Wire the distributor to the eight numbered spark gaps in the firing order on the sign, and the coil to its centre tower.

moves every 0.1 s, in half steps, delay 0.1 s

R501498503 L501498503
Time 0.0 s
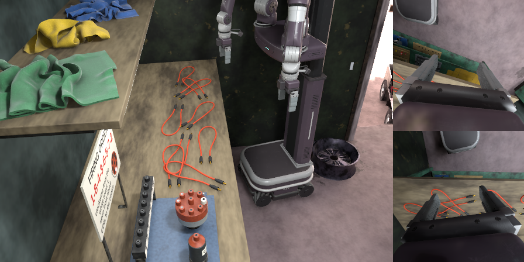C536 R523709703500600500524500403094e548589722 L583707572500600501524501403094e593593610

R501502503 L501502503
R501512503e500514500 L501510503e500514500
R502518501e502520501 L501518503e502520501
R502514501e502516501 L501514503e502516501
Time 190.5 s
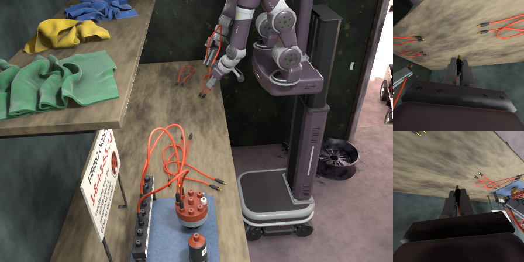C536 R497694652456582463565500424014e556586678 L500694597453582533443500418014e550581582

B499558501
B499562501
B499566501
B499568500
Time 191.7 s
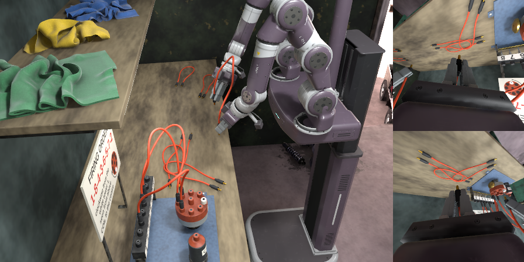C536 R504694563456582463566501425013e563586591 L507694508453582533443501418014e557581495

B499571501
B499570501
B499567501
B499565500
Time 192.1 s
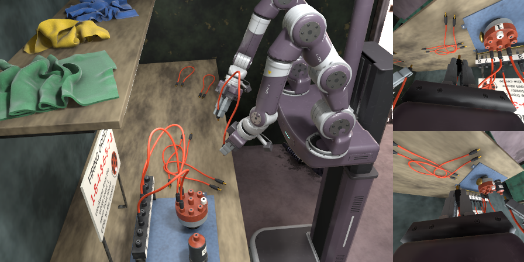C536 R507694532457582462566501425013e565586560 L510694477453582533444501417014e559581464

B499561500
B499558501
B499553501
B499549501
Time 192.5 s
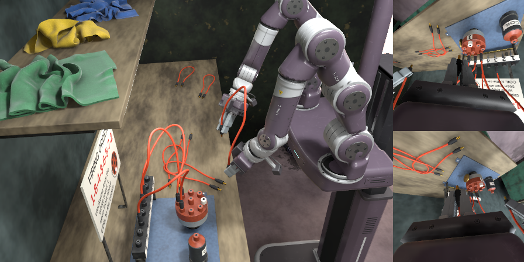C536 R509694506457582463566501425013e567586533 L513694451453582533444501417014e562581437

B499544500
B499539500
B500534500
B500528501
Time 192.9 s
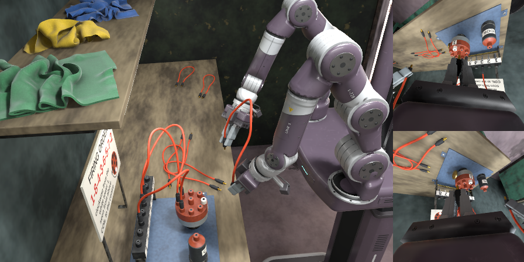C536 R510694488457582463566501425013e569586514 L514694433453582533444501417014e564581418

B500522501
B499517500
B499511500
hold
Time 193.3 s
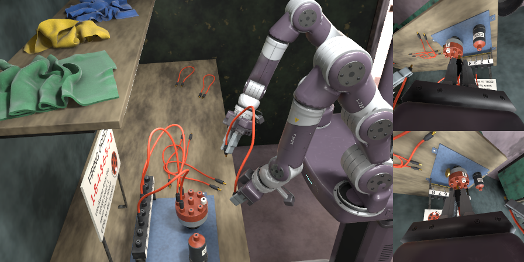C536 R511694479457582462566501425013e570586504 L515694424453582533444501417014e564581408

hold
hold
hold
hold
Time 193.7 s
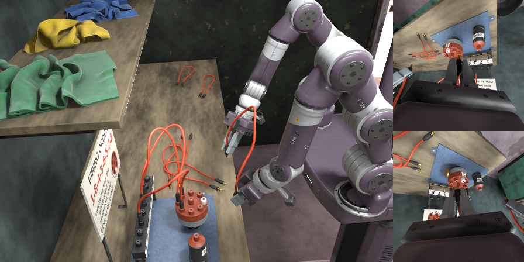C536 R511694479457582462566500425013e570586503 L515694424453582532444500417014e565581407

hold
hold
hold
hold
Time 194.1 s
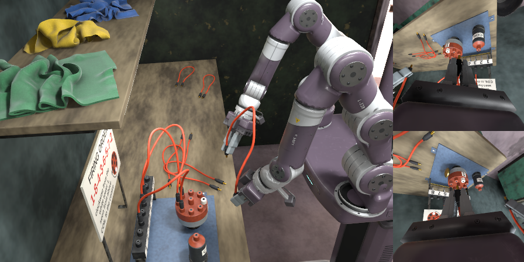C536 R511694479457582462566501425013e570586503 L515694424453582532444501417014e565581407

R495498491499500502500 L497500492500496500500
R490500479498502504500 L491502482500492500500
R483500467500504504500e491508487 L486504471500488500500
R476500457500506504500e485506481 L482508464500484500500e495510488
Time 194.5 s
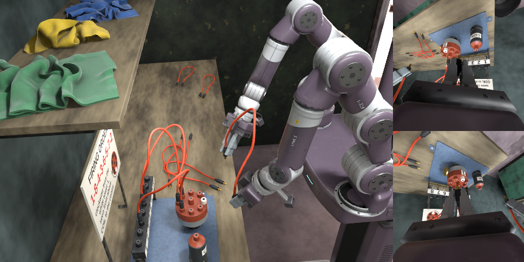C536 R509695476455581462565501424013e570587502 L514695421452582531447501415014e564581406

R474500449498506504500 L476510453499480502500
R473500446496508503500e479510474 L471510446499476502500
R470500447497510501500e470506470 L468510442498476499500
R465504445497510501500 L467512439498474499500
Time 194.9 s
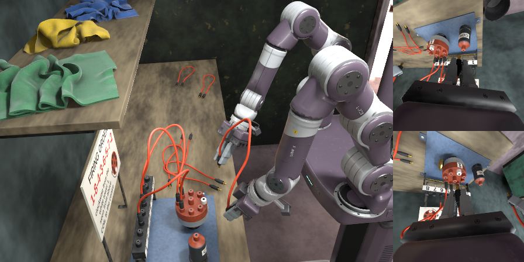C536 R503695465452580465561502421013e566589497 L508697411447582523461501408014e561584403

R452512439496512498500 L468512438499474502500
R443518434497512496500 L470512438499476502500
R434526439 L471510446500478500500
R433532447497504501500 L474508454500482500500
